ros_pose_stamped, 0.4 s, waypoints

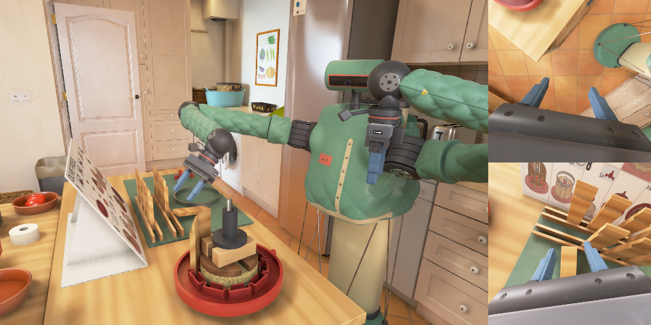R 735 -157 104, 66 -5 -75, 28 -91 31, 53. L 492 342 261, 0 0 -100, -94 -34 0, 76. Base. Camera 1151 673 476, -60 -75 -28, -79 62 2
right_pose: {position: {x: 0.7355, y: -0.1573, z: 0.1041}, orientation: {x: 0.916, y: 0.191, z: 0.339, w: 0.097}}
right_gripper: {position: 0.0530}
left_pose: {position: {x: 0.4923, y: 0.3419, z: 0.2606}, orientation: {x: -0.819, y: 0.574, z: 0.001, w: 0.000}}
left_gripper: {position: 0.0757}
base: {forward: 0.0000, left: 0.0000, turn_left: 0.000}

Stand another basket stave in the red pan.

right_pose: {position: {x: 0.7198, y: -0.1695, z: 0.0551}, orientation: {x: 0.905, y: 0.070, z: 0.416, w: 0.052}}
left_pose: {position: {x: 0.4925, y: 0.3424, z: 0.2605}, orientation: {x: -0.819, y: 0.574, z: 0.001, w: 0.001}}
base: {forward: 0.0000, left: -0.0001, turn_left: 0.000}
